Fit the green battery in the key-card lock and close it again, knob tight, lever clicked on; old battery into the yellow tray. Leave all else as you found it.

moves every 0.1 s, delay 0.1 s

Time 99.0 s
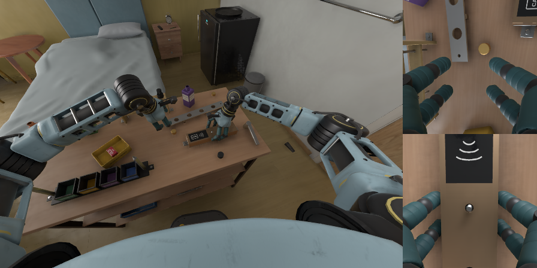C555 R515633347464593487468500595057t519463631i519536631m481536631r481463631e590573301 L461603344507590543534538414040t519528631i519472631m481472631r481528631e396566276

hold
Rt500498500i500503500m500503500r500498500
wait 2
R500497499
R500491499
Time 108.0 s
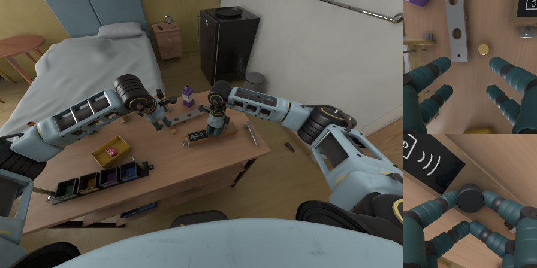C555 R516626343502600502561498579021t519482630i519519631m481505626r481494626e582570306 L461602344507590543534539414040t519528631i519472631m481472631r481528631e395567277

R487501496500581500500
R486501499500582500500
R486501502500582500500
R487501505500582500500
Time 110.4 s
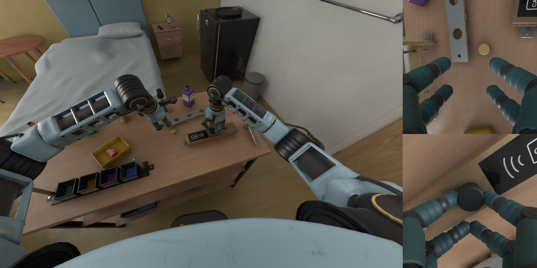C555 R515626350498600502403497526021t519483630i519520631m481505626r481494626e572587300 L461603344507590543534538414040t519528631i519472631m481472631r481528631e396566276

R499498499499497499500t500508498i500486495m500495498r500505498
R497498500498493498500t499500500i500499500m500499500r500499500
R495498500498481498500t500498500i500502500m500502500r500498500
R494499500499468499500t500496500i500504500m500504500r500496500
R491499499500450499500t500495500i500506500m500511502r500491502
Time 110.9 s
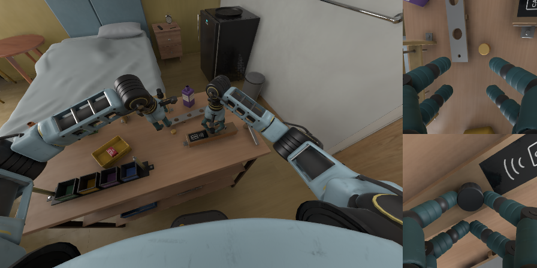C555 R514626351500600500402499520025t518480631i519521631m481506627r481492627e571586301 L461603344507590543534538414040t519528631i519472631m481472631r481528631e396567276

R490500498500436500500t500494500i500505500m500513503r500488503
R489500495500425500500t500496500i500502500m500513504r500488504
R490499493500421500500t500499500m500510503r500490503
R491499490500419500500i500499500
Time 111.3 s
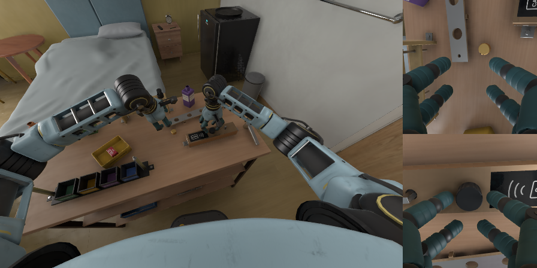C555 R511626350500600500408500462036t519474631i519526631m481518629r481482629e571583303 L461603344507590543534538414040t519528631i519472631m481472631r481528631e396567276

R493499488500418500500r500496501
R495500487500417500500m500502500
R498500486500417500500
R501500487500418500500
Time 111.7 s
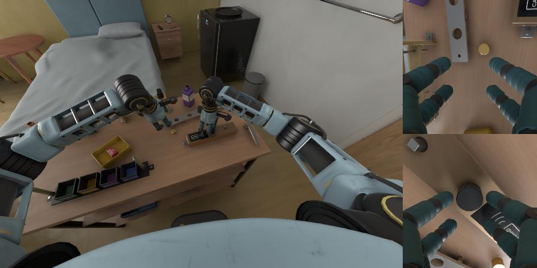C555 R509626347500600500468500405035t519475631i519525631m481524631r481476631e572579305 L461603344507590543534538414040t519528631i519472631m481472631r481528631e396567276

R504500486500418500500e511493501
R506499488500418500500e512493500
R509499489500417500500
R510500491500417500500
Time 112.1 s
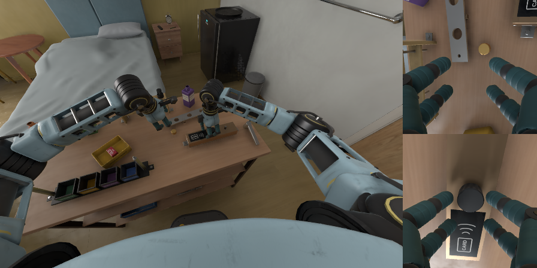C555 R509626344500600501552500415035t519475631i519525631m481525631r481476631e576576305 L461603344507590543534538414040t519528631i519472631m481472631r481528631e396566276

R512500493500417500500
R513500496500418500500
R513499498500418500500
R513499502500418500500
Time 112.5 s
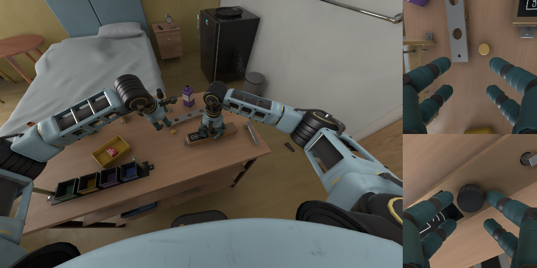C555 R512626342500600501599500485035t519475631i519525631m481525631r481476631e580573305 L461603344507590543534538414040t519528631i519472631m481472631r481528631e396567276

R512499504500417499500
R511499507500417499500
R509500508500417499500
R507500510500418500500
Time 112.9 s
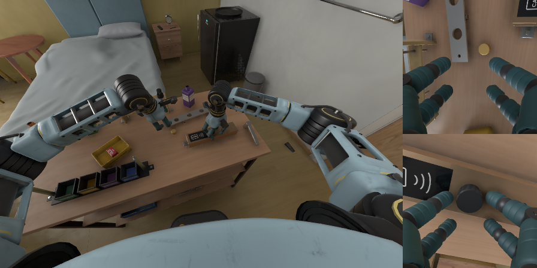C555 R516626343500600500576500566035t519475631i519525631m481525631r481476631e583569306 L461603344507590543534538414040t519528631i519472631m481472631r481528631e396567276

R504500511500418500500
R502499512500418500500
R499499512500419500500
R497499510500430500500
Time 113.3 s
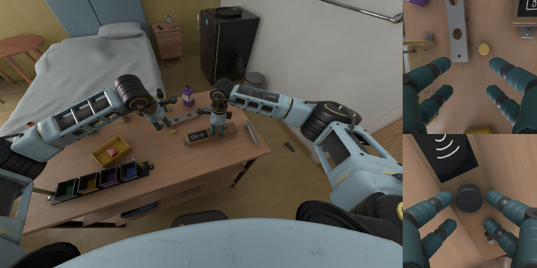C555 R517626346500600500499500600035t519475631i519525631m481525631r481476631e583566307 L461603344507590543534538414040t519528631i519472631m481472631r481528631e396567276

R497499507500444500500
R497499504500464500500
R499499502500480500500
hold
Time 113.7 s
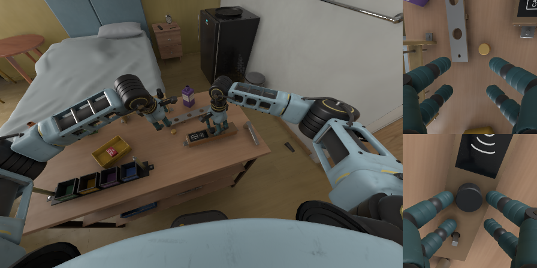C555 R517626349500600500439500579035t519475631i519525631m481525631r481476631e581565308 L461603344507590543534538414040t519528631i519472631m481472631r481528631e396566276

R500500499
hold
hold
R500499499500501500500t500505500i500495500m500496500r500505500
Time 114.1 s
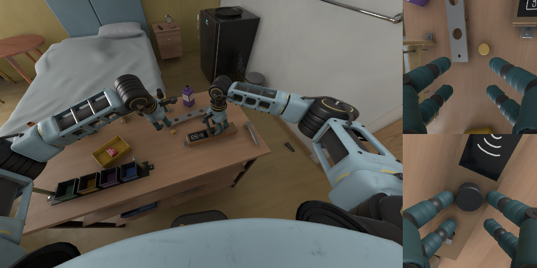C555 R517626349500600500433500574035t519475631i519525631m481525631r481476631e581564308 L461603344507590543534538414040t519528631i519472631m481472631r481528631e396566276

R500499499500503500500
R501499498500506500500t500505500i500495500m500496500r500505500
R501499498500511500500t500505500i500495500m500496500r500505500
R502500496501521500500t500500499i500495500m500496500r500505500
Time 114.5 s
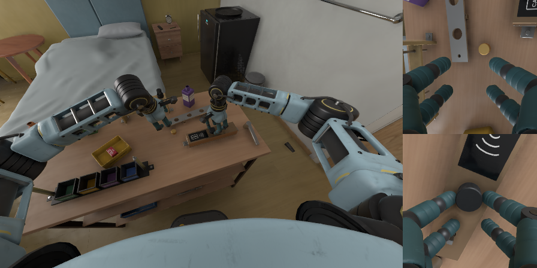C555 R517626349500600500435500576026t519479631i519521631m481521631r481480631e581564308 L461603344507590543534538414040t519528631i519472631m481472631r481528631e396567276

R503500494500533500500t500499500i500499500m500496500
R503500491500550500500t500505499i500494498m500496499r500504499
R503500489500565500500t500513496i500484494m500486495r500514494
R501499487500575500500t500520492i500474488m500477489r500523488
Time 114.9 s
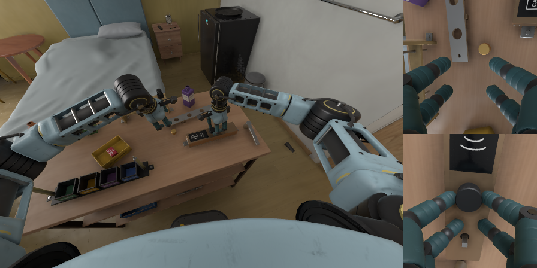C555 R517626348500600500467500594024t519479631i519519631m481516630r481485631e582565307 L461603344507590543534538414040t519528631i519472631m481472631r481528631e396566276

R499499486500579500500t500521491i500471485m500477488r500523487
R496499487500581500500i500470485m500484491r500516491
R494499488500582500500r500514492
R491499490500582500500e494513498
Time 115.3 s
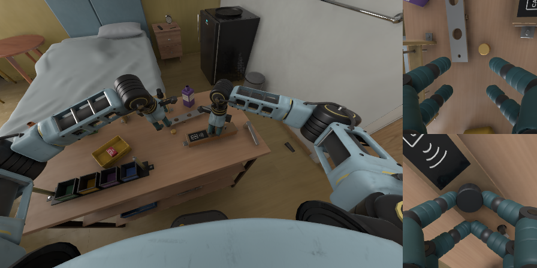C555 R517626344500600500546500589021t518481630i519518631m481506626r481496626e584567306 L461602344507590543534538414040t519528631i519472631m481472631r481528631e396566276

R489499492500583500500
R488499494500583500500
R487499497500583500500
R487499500500582500500
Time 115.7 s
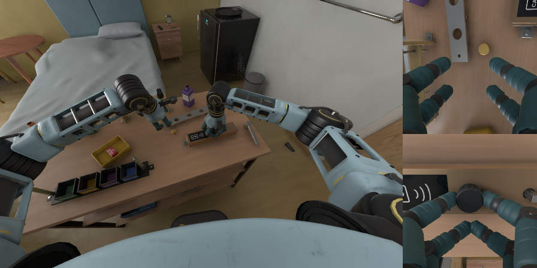C555 R514626342500600500598500522021t518481630i519518631m481506626r481496626e582571306 L461602344507590543534538414040t519528631i519472631m481472631r481528631e396566276

R487499503501582500500
R488499505501582500500
R490499507501582500500
R492499510500582500500
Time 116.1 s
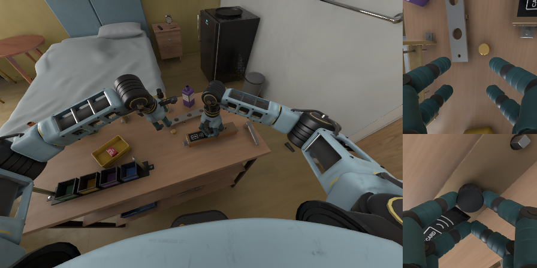C555 R510626342500600500580500440021t518482630i519519631m481506626r481496626e578574306 L461602344507590543534538414040t519528631i519472631m481472631r481528631e396566277

R494499511500582500500
R497499512501583500500
R500499512501582500500e487512497
R503499512501582500500
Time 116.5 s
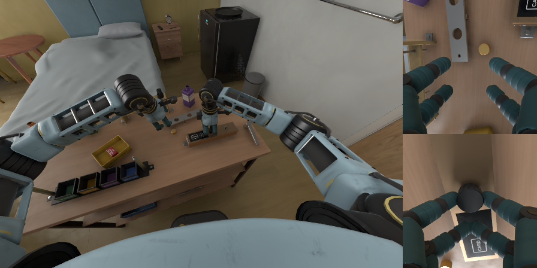C555 R508626346500600500506500400021t518482630i519519631m481506626r481496626e574577306 L461602344507590543534538414040t519528631i519472631m481472631r481528631e396566276

R505499511501582500500
R508499510500582500500
R510499508500582500500
R511499506500582500500
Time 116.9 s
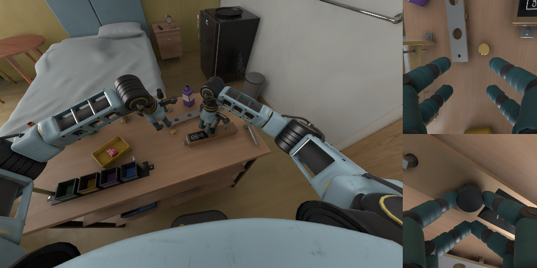C555 R510626349500600500428500431021t519482630i519519631m481506626r481496626e571581304 L461603344507590543534538414040t519528631i519472631m481472631r481528631e396567276

R512499503500580499500
R511499501500570499500
R509499499500556499500
R506499499500536500500
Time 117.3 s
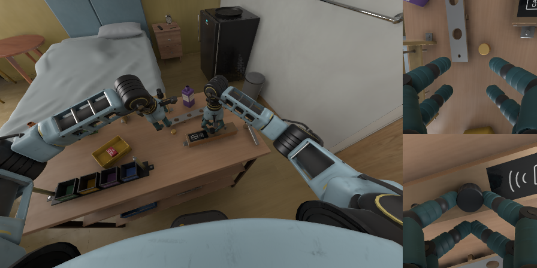C555 R513626351500600500400500504021t519482630i519519631m481506626r481496626e571584302 L461603344507590543534538414040t519528631i519472631m481472631r481528631e396567276

R503499499500520500500
hold
hold
hold
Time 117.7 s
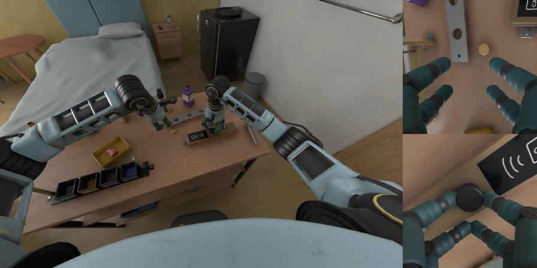C555 R514626351500600500404500528021t519482630i519519631m481506626r481496626e571586301 L461603344507590543534538414040t519528631i519472631m481472631r481528631e396567276

hold
R499499500500497500500t500515495i500476490m500489495r500511495
R499499500500492500500t500505498i500492497m500496498r500504498
R497499500500480500500t500499500i500501500m500501500r500499500
R495499500501467500500t500497500i500503500m500503500r500497500
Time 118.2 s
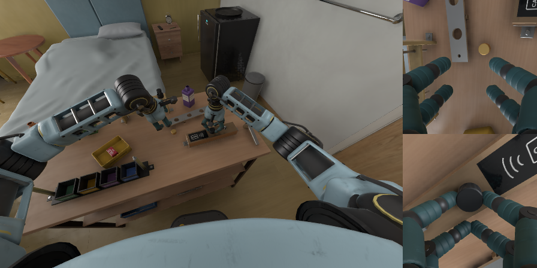C555 R514626351500600500404500526022t519481631i519519631m481507627r481495626e571586301 L461603344507590543534538414040t519528631i519472631m481472631r481528631e396567276

R492499499501449500500t500496500i500505500m500505500r500495500
R490499497500435500500t500494500i500506500m500511502r500487503
R489500495500425500500i500504500m500513503r500486504
R489499493500420500500t500499500m500511503r500487503e498490507
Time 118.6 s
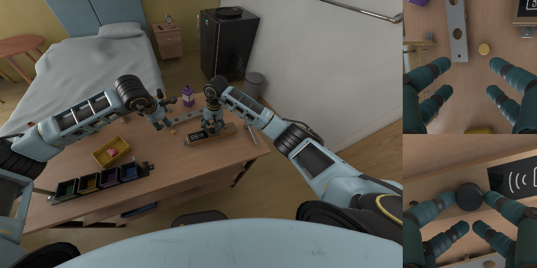C555 R512626351500600500402500483031t519476631i519523631m481512627r481490627e571583303 L461603344507590543534538414040t519528631i519472631m481472631r481528631e396567276

R491499491500418500500m500508502r500491502
R492499489500417500500
R495499487500417500500m500503501
R498500486500417500500
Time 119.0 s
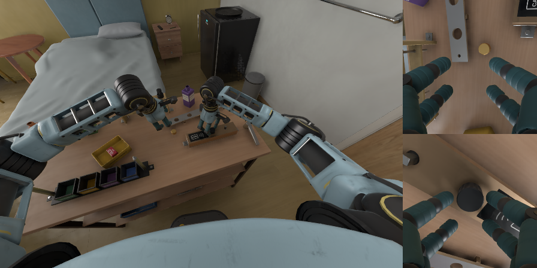C555 R509626349500600500448500415034t519475631i519525631m481523630r481477630e571580305 L461602344507590543534538414040t519528631i519472631m481472631r481528631e396566276

R501500486500418500500
R504500486500418500500
R506499487500417500500r500499500
R509499489500417500500
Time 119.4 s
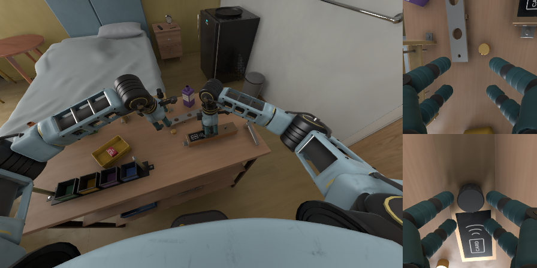C555 R509626345500600500532500405034t519475631i519526631m481525631r481476631e574577305 L461602344507590543534538414040t519528631i519472631m481472631r481528631e396566276

R510499491500417500500
R512499493500417500500
R513500496499418500500
R513499498500417500500
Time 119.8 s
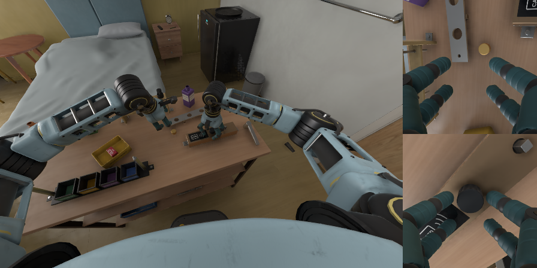C555 R511626342500600501593500463034t519475631i519526631m481525631r481475631e579573306 L461602344507590543534538414040t519528631i519472631m481472631r481528631e396566276

R513500501500417500500
R512499504500417500500
R511499507500417500500
R509499509500417500500
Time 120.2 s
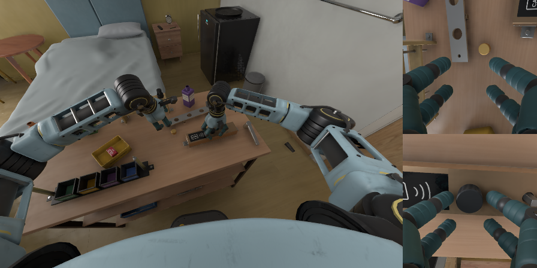C555 R515626342500600500588500548034t519475631i519526631m481525631r481475631e583570306 L461602344507590543534538414040t519528631i519472631m481472631r481528631e396566276

R507499510500417500500
R504500511500417500500
R501499512500417500500
R498499512500419500500
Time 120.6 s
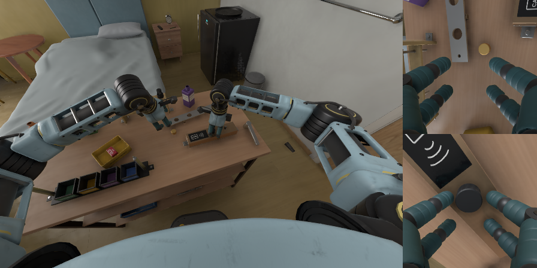C555 R517626345500600500520500598034t519475631i519526631m481525631r481475631e584567306 L461602344507590543534538414040t519528631i519472631m481472631r481528631e396566276

R497499510501430500500
R497499507501444500500
R498499504501464500500
hold
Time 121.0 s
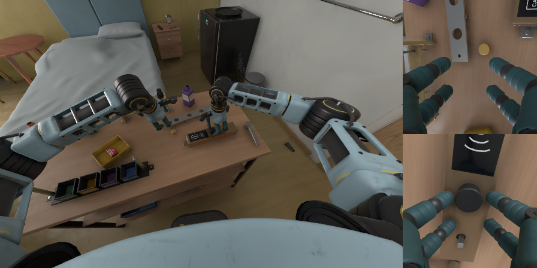C555 R517626349500600500446500584034t519475631i519526631m481525631r481475631e582564308 L461602344507590543534538414040t519528631i519472631m481472631r481528631e396566276

R500500500500492500500
hold
hold
hold
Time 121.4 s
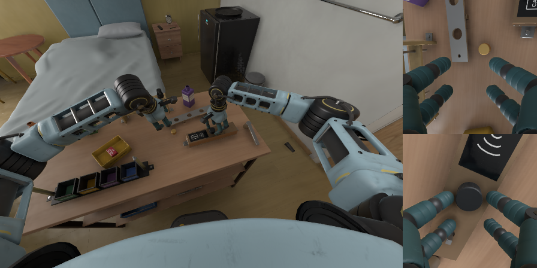C555 R517626349500600500433500574034t519475631i519526631m481525631r481475631e581564308 L461602344507590543534538414040t519528631i519472631m481472631r481528631e396566276

R500499499500501500500t500505500i500494500m500495500r500505500
R500499498500502500500t500509500r500509500
R500499498500506500500t500504500r500504500
R501499497500511500500t500499500i500494500m500495500r500504500
R502500496500521500500i500499500m500495500r500503500
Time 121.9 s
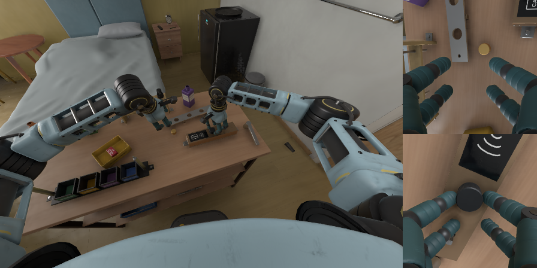C555 R517626349500600500434500575025t519480631i519521631m481521631r481481631e581564308 L461602344507590543534538414040t519528631i519472631m481472631r481528631e396566276

R503500494500533500500t500505499i500494498m500495499r500505499
R503500492500550500500t500513496i500483493m500486494r500515494
R503499489500565500500t500519493i500473488m500478489r500523489
R501499487500575500500t500519492i500471486m500478488r500522488
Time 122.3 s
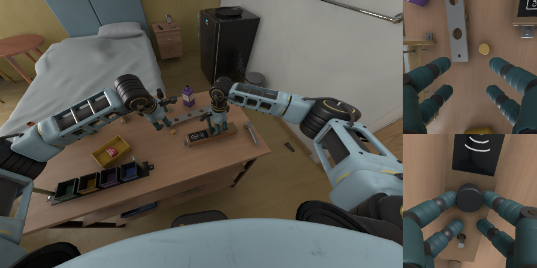C555 R517626348500600500459500591023t519480631i519519631m481514630r481486630e582565307 L461602344507590543534538414040t519528631i519472631m481472631r481528631e396566276

R499499487500579500500t500520492i500471486m500485492r500515492
R496499487500581500500e500512496
R494499488500582500500
R491499489500583500500
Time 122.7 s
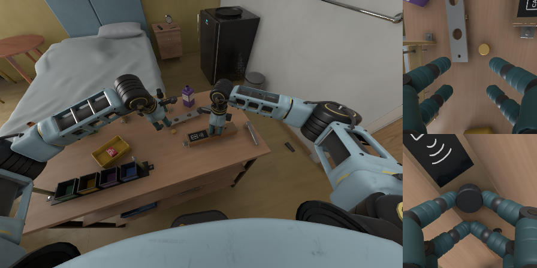C555 R517626344500600500536500593021t519481630i519518631m481506626r481495626e584567306 L461602344507590543534538414040t519528631i519472631m481472631r481528631e396566276

R490499492500583500500
R488499494500582500500
R487499497500582500500
R487499500500582500500
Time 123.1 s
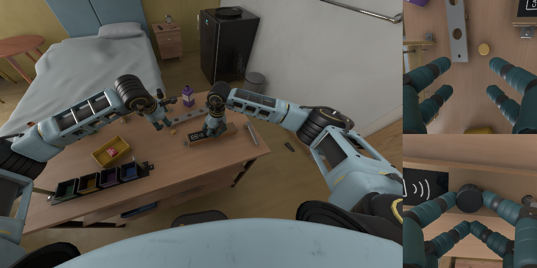C555 R514626342500600500594500533021t519481630i519518631m481506626r481495626e582571306 L461603344507590543534538414040t519528631i519472631m481472631r481528631e396567276

R487499502501582500500
R488499505501582500500
R490499507501583500500
R492499509501583500500
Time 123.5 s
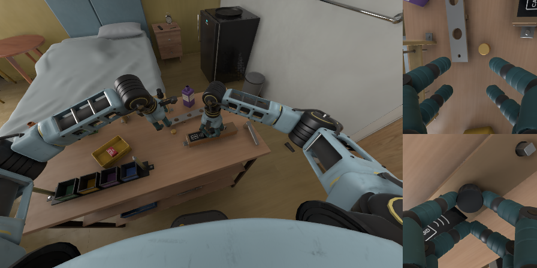C555 R511626342500600500586500450021t518482630i519519631m481506626r481495626e578574306 L461603344507590543534538414040t519528631i519472631m481472631r481528631e396567276

R494499511500582500500
R497499512500582500500
R499499512500582500500e487512497
R503499512501582500500
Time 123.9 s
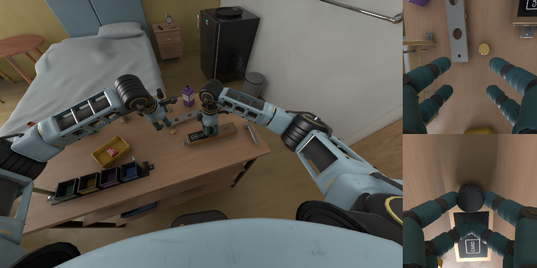C555 R508626345500600499517499402021t519482630i519519631m481506626r481495626e574577306 L461603344507590543534538414040t519528631i519472631m481472631r481528631e396567276

R505499511501582500500
R508499510501582500500
R509499508500582500500
R511499506500582500500
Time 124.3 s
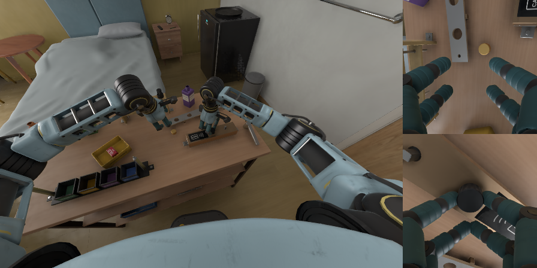C555 R510626349500600500436500423021t519482630i519519631m481506626r481495626e571581304 L461603344507590543534538414040t519528631i519472631m481472631r481528631e396567276

R512499503500580500500
R511499501500570499500
R509499500500556499500
R506499499500536499500
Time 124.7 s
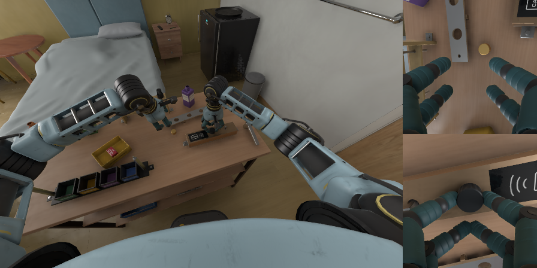C555 R513626351499600500400499496021t519482630i519519631m481506626r481495626e571584302 L461603344507590543534538414040t519528631i519472631m481472631r481528631e396567276

R503499499500520500500
hold
hold
hold
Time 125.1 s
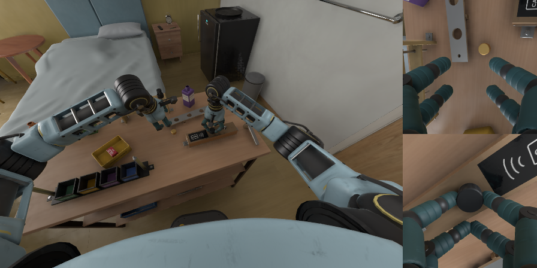C555 R514626351500600500404500527021t519482630i519519631m481506626r481495626e571586301 L461603344507590543534538414040t519528631i519472631m481472631r481528631e396567276

hold
R499499500500497500500t500514495i500477490m500489495r500510495
R499499500500492500500t500505498i500492497m500496498r500504498
R497499500500480500500t500499500i500501500m500501500r500499500
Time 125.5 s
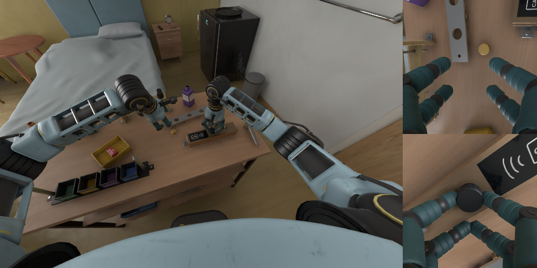C555 R514626351500600500404500527021t519481630i519519631m481506626r481495626e571586301 L461603344507590543534538414040t519528631i519472631m481472631r481528631e396567277

R495499500501467500500t500497500i500503500m500503500r500497500
R492499499501449500500t500496500i500505500m500505500r500495500
R490499498500435500500t500494500i500506500m500512503r500488503
R489499495500425500500i500504500m500513504r500486504e497490507
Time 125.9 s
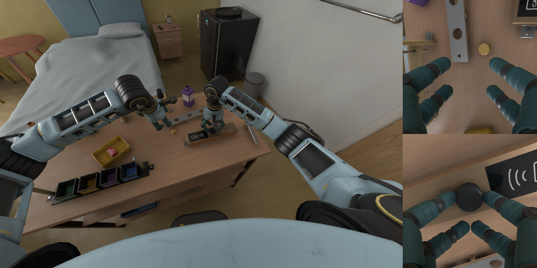C555 R513626351500600500400500491029t519477631i519523631m481510627r481491626e571584302 L461603344507590543534538414040t519528631i519472631m481472631r481528631e396567276

R489499493500420500500t500499501i500502500m500512504r500487504
R490499490500418500500t500501500m500508502
R493499489500417500500m500505501r500495501
R495499487500417500500
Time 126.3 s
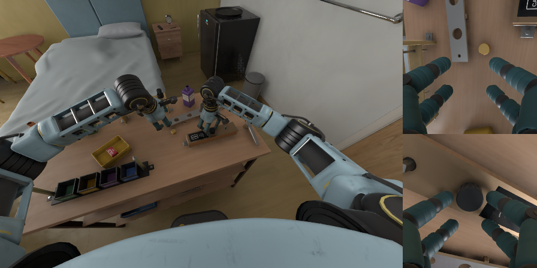C555 R509626349500600500439500421035t519475631i519525631m481523631r481478631e571581304 L461603344507590543534538414040t519528631i519472631m481472631r481528631e396566276

R498500486500417500500
R501500486500417500500
R504500486500417500500m500501500r500499500
R506499487500417500500
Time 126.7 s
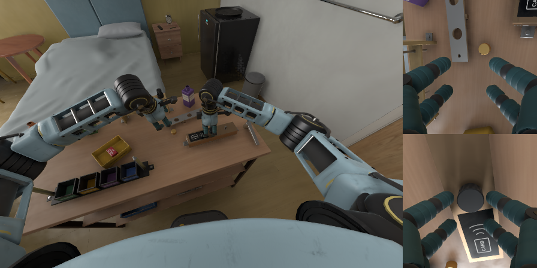C555 R508626345500600500522500402034t519475631i519525631m481524631r481476631e574577305 L461602344507590543534538414040t519528631i519472631m481472631r481528631e396566276

R509499489500418500500
R510499491500418500500
R512499493500418500500
R513500496500417500500
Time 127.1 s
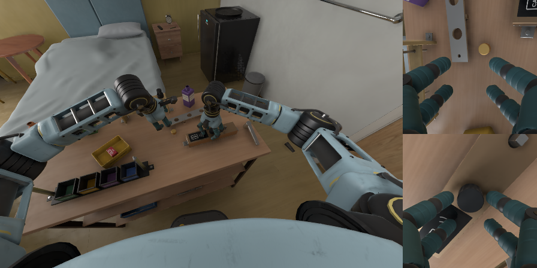C555 R511626342500600500589500454034t519475631i519525631m481525631r481475631e578574306 L461602344507590543534538414040t519528631i519472631m481472631r481528631e396566276

R513499498500417500500
R513500502500417500500
R512499504500417500500
R511499507500417500500
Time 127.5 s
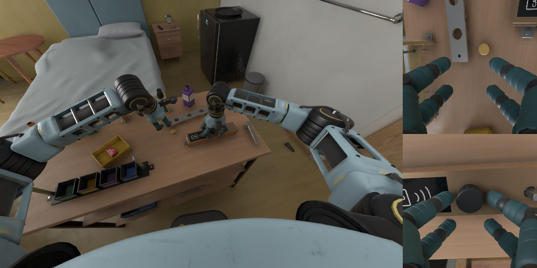C555 R515626342500600500592500538034t519475631i519525631m481525631r481475631e582570306 L461602344507590543534538414040t519528631i519472631m481472631r481528631e396567276

R509499509500417500500
R507499510500417499500
R504500512500417499500
R501499512500417500500
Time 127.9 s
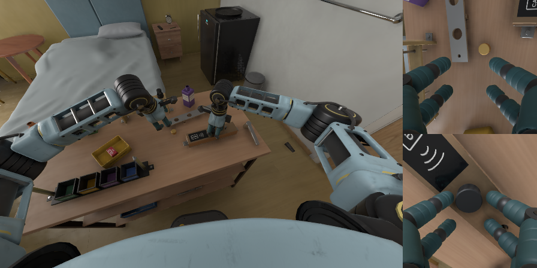C555 R517626345500600500530500595034t519475631i519525631m481525631r481475631e584567306 L461602344507590543534538414040t519528631i519472631m481472631r481528631e396566276

R499499512500419500500
R497499510500430500500
R497500507500444500500
R497499504500464500500
